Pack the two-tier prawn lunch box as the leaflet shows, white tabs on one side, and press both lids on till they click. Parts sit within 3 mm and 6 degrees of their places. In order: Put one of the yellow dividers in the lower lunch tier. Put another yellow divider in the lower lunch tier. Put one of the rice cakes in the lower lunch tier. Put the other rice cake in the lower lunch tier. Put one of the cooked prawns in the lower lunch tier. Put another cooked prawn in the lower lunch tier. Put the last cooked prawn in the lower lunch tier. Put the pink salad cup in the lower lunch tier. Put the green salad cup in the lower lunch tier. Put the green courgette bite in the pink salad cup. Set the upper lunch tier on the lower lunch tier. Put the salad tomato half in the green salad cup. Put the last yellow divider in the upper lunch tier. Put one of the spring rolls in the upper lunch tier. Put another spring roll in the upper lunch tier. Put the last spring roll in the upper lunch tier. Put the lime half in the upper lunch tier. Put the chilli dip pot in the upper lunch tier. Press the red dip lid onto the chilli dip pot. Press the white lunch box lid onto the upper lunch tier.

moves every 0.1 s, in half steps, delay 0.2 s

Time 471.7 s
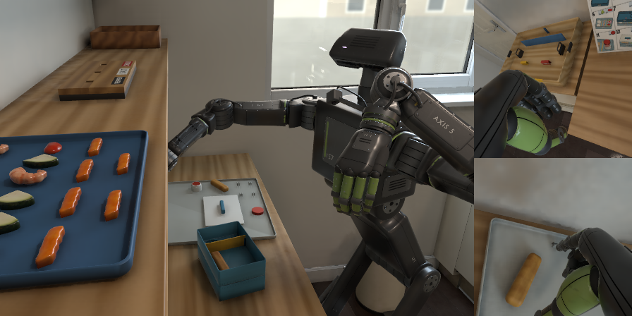C523 R423669518501600500406501534072t515488623i515605624m506544575r490540566l479539559e487603575 L552594409500600500562500578018t515470625i521437625m505437625r488437622l473434609e623586393

R491520492501502501500
R483540483
R487550485500502500500
R493546493e501524470
R499536499e503514483
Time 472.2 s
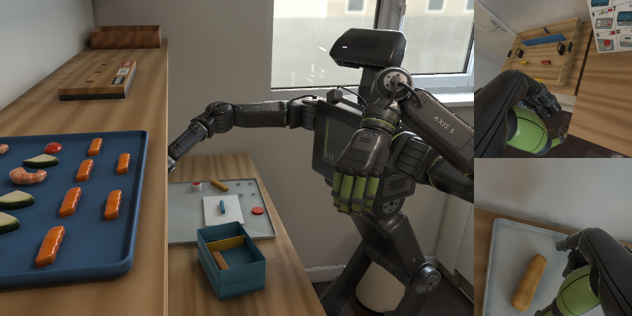C523 R421675516500600500406500535072t515488623i515605624m506544575r490540566l479539559e487608569 L552594409500600500562500578018t515470625i521437625m505437625r488437622l473434609e623586393

R501524501
R501512504
hold
hold
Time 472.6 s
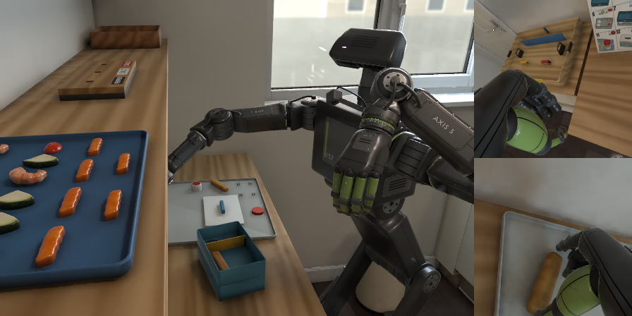C523 R420682515501600500406500535072t515488623i515605624m506544575r490540566l479539559e487610566 L552594409500600500562500578018t515470625i521437625m505437625r488437622l473434609e623586393

Rt500509501i500496501
hold
Ri500495501
Rt500503501i500494502m500500499r500500499
Rt500503501i500493502m500500497r500501498l500500498
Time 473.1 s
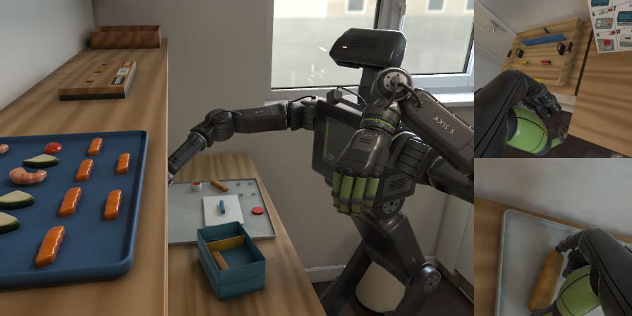C523 R420682515500600500406500535063t515495624i515602625m506544575r490540566l479539559e487610566 L552594408500600500562500578018t515470625i521437625m505437625r488437622l473434609e623586393

R501498501t501505501i500492501r500500497
Rt500506501i500494501m500500497r500500497l500500498
Rm500500498r500501498l500501498
hold
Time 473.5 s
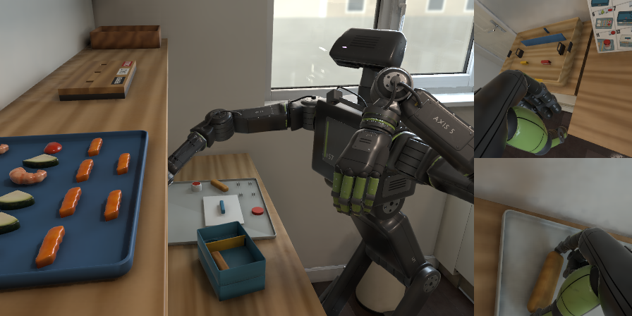C523 R420683515500600500406500535062t515495624i515599625m506544571r490540563l479539557e487610566 L552594409500600500562500578018t515470625i521437625m505437625r488437622l473434609e623586393

R501496501
R501486501
R501474501
R501460504
R501452504
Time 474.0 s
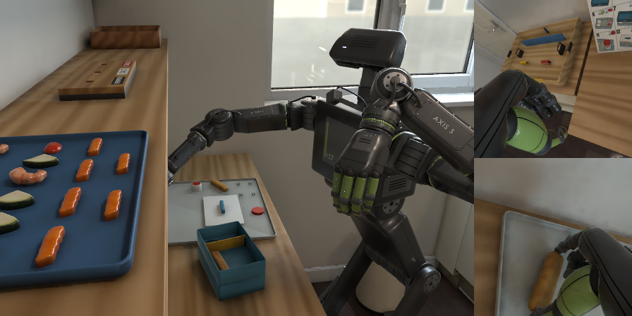C523 R420680515500600500406500535060t515496624i515599625m506544570r490541562l478540556e487609567 L552594408500600500562500578018t515470625i521437625m505437625r488437622l473434609e623586393

R503466503
hold
R501498501
hold
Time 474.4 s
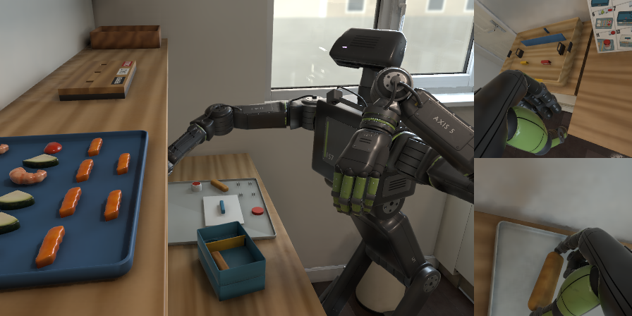C523 R420674515500600500406500535060t515497625i515598626m506544570r490541562l478540556e487606569 L552594409500600500562500578018t515470625i521437625m505437625r488437622l473434609e623586393

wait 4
R501498501
hold
hold
R504468501
R504436501
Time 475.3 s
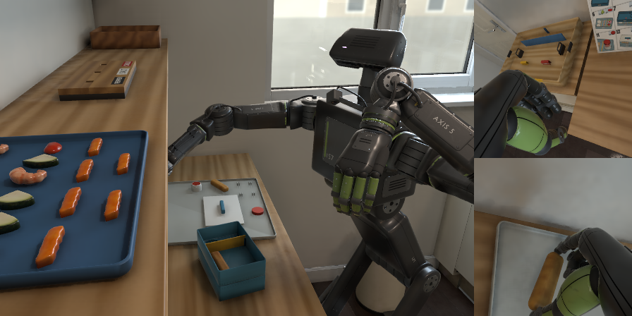C523 R420674515500600500406500535059t515497625i515598626m506544570r490541562l478540556e487606568 L552594409500600500562500578018t515470625i521437625m505437625r488437622l473434609e623586393

R503414503e499458507 Le497500500
R506416500500496500500e502458510
R521440487500484500500e503468517
R536470477500470500500m500500499r500500499
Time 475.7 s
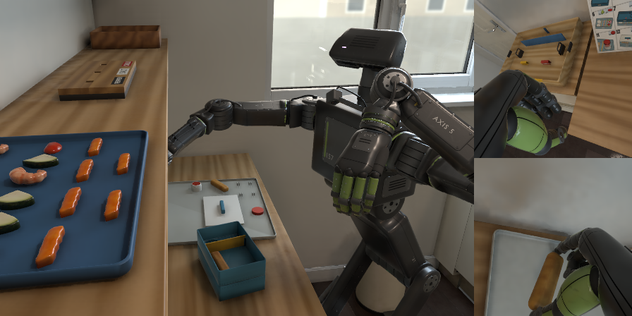C523 R420660515500600500406500535059t515497625i515598626m506544570r490541562l478540556e487598571 L552594409500600500562500578018t515470625i521437625m505437625r488437622l473434609e623586393

R545490474500464500500
R546496472500464500500
R545498471500464500500
R543498472500464500500
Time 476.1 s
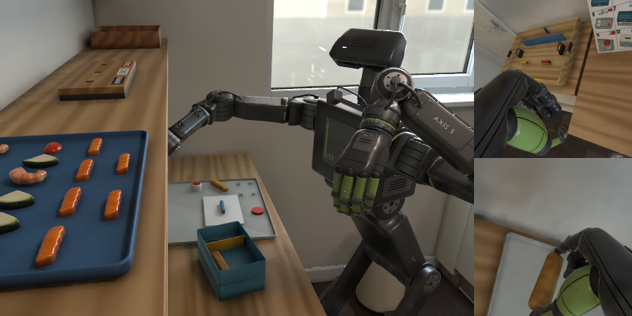C523 R428654510499600500401499513058t515497625i515598626m506544569r490541562l478540556e487596576 L552594408500600500562500578018t515470625i521437625m505437625r488437622l473434609e623586393

R545498471500462500500
R546498472500462500500e502496513
R545498474500464500500e502494510
R546496472500464500500e502500510
